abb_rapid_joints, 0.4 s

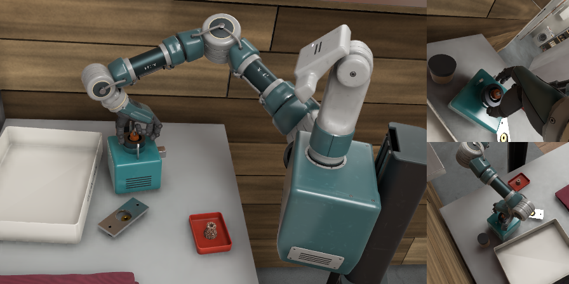R joints 116 35 -129 81 -65 108 -1, 513 -261 146, 0 2 -100, -81 -59 -1, 69, tips 15 4 124, 24 88 125, 6 89 125, -10 40 64, -21 39 58. Torso joints 623. Base. Camera 183 781 953, 9 -80 -59, -98 -19 11
MoveAbsJ [115.5,35.2,-128.6,81.3,-64.9,108.4,-1.5], vmax, fine, tool0;
g_MoveTo 69.4;
Set_thumb [14.6,4.0,124.2];
Set_index [23.7,88.2,125.3];
Set_middle [6.2,88.7,124.9];
Set_ring [-9.9,40.1,64.4];
Set_little [-21.2,38.9,57.6];
Set_torso [622.7];
Set_base [0.0,0.0,0.0];

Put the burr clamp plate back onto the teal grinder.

MoveAbsJ [118.2,35.0,-127.6,80.4,-63.6,112.1,-1.9], vmax, fine, tool0;
g_MoveTo 69.1;
Set_thumb [14.5,4.1,124.2];
Set_index [23.7,89.2,125.3];
Set_middle [6.7,89.2,124.9];
Set_ring [-9.9,40.1,66.2];
Set_little [-21.1,38.8,60.0];
